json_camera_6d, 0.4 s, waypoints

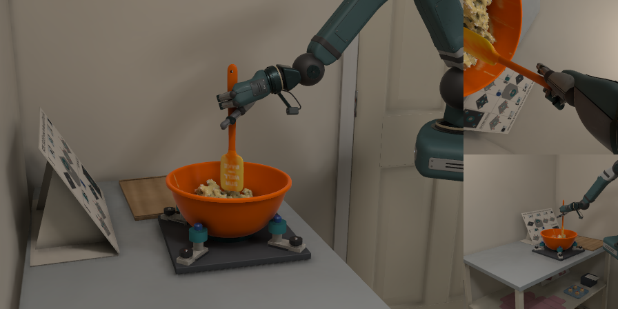R -44 -116 1423, -85 20 49, -45 23 -87, 0, tips 65 95 79, 23 46 56, 5 45 53. Base. Camera 606, 0 -96 -28
{"arm": {"position": [-0.044, -0.116, 1.423], "rotation": [0.284, 0.953, 0.101, -0.448, 0.225, -0.865], "gripper": 0.000, "thumb": [0.065, 0.095, 0.079], "index": [0.023, 0.046, 0.056], "middle": [0.005, 0.045, 0.053]}, "base": [0.000, 0.000, 0.000]}

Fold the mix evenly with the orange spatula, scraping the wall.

{"arm": {"position": [-0.014, -0.145, 1.516], "rotation": [0.247, 0.969, 0.014, -0.587, 0.161, -0.793], "gripper": 0.000, "thumb": [0.065, 0.095, 0.080], "index": [0.023, 0.049, 0.055], "middle": [0.005, 0.047, 0.052]}, "base": [0.000, 0.000, 0.000]}
